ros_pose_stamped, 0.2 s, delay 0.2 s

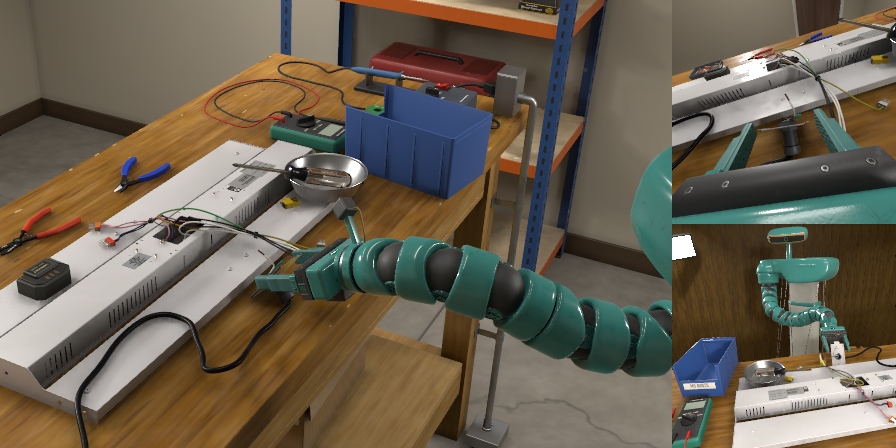R 514 532 60, 74 56 -38, 60 -80 0, 78. Camera -632 849 808, 82 -29 -49, -31 -95 3
pose: {position: {x: 0.5142, y: 0.5318, z: 0.0599}, orientation: {x: -0.786, y: -0.265, z: -0.529, w: 0.178}}
gripper: {position: 0.0784}

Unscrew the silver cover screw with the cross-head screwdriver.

pose: {position: {x: 0.5181, y: 0.5337, z: 0.0572}, orientation: {x: -0.787, y: -0.265, z: -0.528, w: 0.178}}
gripper: {position: 0.0734}
